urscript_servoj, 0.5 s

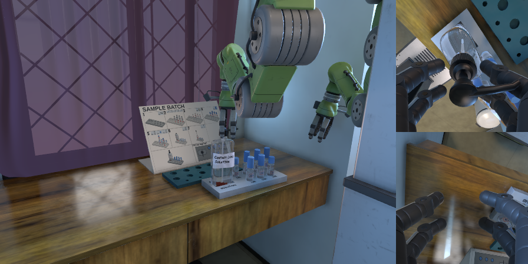R joints 37 -14 13 114 62 -137 -95, 357 -350 921, 18 9 -98, -39 92 1, 41, tips 19 -29 146, 18 29 147, -18 29 146, -18 -29 146. L joints -23 -17 49 82 62 -150 -134, 417 55 968, 0 0 -100, 78 -63 0, 40, tips 18 28 146, 18 -28 146, -18 -27 146, -18 27 146. Torso joints 828. Base. Camera -331 592 1206, 85 -47 -25, -48 -88 1
servoj([0.6461, -0.2456, 0.2323, 1.9852, 1.0887, -2.3874, -1.6527]) # right
rq_move(171) # right
set_thumb([0.019, -0.029, 0.146]) # right
set_index([0.018, 0.029, 0.147]) # right
set_middle([-0.018, 0.029, 0.146]) # right
set_ring([-0.018, -0.029, 0.146]) # right
servoj([-0.3989, -0.2966, 0.8559, 1.4280, 1.0866, -2.6257, -2.3331]) # left
rq_move(173) # left
set_thumb([0.018, 0.028, 0.146]) # left
set_index([0.018, -0.028, 0.146]) # left
set_middle([-0.018, -0.027, 0.146]) # left
set_ring([-0.018, 0.027, 0.146]) # left
set_torso([0.828])
set_base([0.000, 0.000, 0.0000])

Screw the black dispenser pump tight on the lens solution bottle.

rq_move(172) # right
set_thumb([0.019, -0.028, 0.146]) # right
set_index([0.018, 0.028, 0.146]) # right
servoj([-0.3855, -0.3323, 1.0575, 1.1842, 0.9586, -2.4647, -1.3807]) # left
rq_move(174) # left
set_thumb([0.018, 0.029, 0.146]) # left
set_base([0.000, 0.000, -0.0001])
